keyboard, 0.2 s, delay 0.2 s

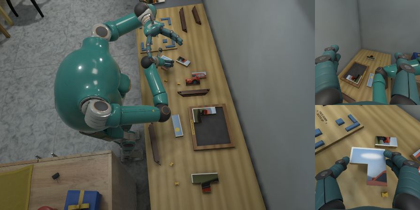R -31 1147 949, 40 69 60, 87 -7 -49, 82, tips 0 -51 145, 12 45 147, -12 51 146. L -21 756 697, 44 15 -89, -90 6 -44, 126, tips 0 75 145, 12 -74 147, -12 -74 147. Base. Camera 1228, -6 87 48, 100 7 0

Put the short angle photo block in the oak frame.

R> d30 s37 e5 x15
